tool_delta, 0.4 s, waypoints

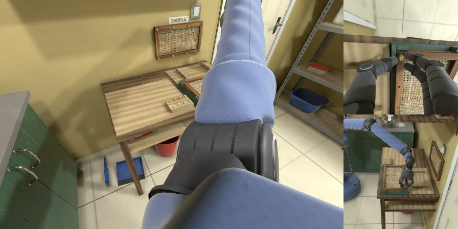R 409 501 1087, 6 100 -7, 44 -9 -89, 16, tips 0 -20 176, 15 19 178, -15 18 178. Base. Head -63 42. Camera 583, 0 67 74, 100 0 0

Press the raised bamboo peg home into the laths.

R502509481505499500499t500500500i500500500m500501500 E503500
